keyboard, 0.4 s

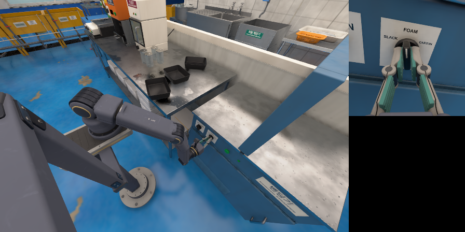R 234 707 388, 79 0 62, 60 -22 -77, 10. Camera 1402, 0 77 64, 100 0 0

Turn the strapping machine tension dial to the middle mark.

> i8 j7 z19
